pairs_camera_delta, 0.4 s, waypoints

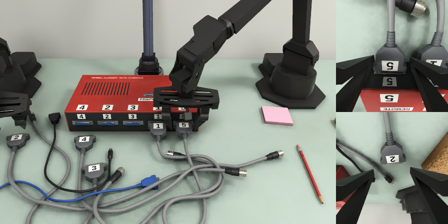R -381 33 659, -8 44 90, -99 8 -13, 57. L 38 34 693, -3 70 71, -100 -3 -2, 56. Camera 480, 1 -81 -59

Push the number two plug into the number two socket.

R: position x=-1 y=+22 z=+15 rotation rx=+1.6 ry=-2.9 rz=-1.7 grip=+1 | L: position x=+7 y=-23 z=-42 rotation rx=-0.6 ry=-1.0 rz=-0.3 grip=+7
